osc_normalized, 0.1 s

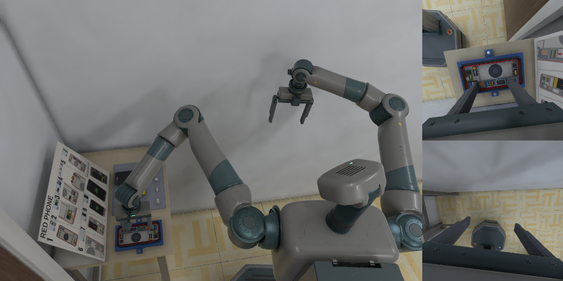R 618 23 289, 0 0 -100, 0 -100 0, 128. L 212 635 35, 0 0 -100, -19 98 0, 83. Base. Camera -321 378 1225, 65 -2 -76, 2 -100 4

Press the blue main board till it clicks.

[0.000, 0.000, 0.000, 0.000, 0.000, 0.000, -1.00, 0.000, 0.000, 0.000, 0.000, 0.000, 0.000, -0.29, 0.000, 0.000, 0.000]
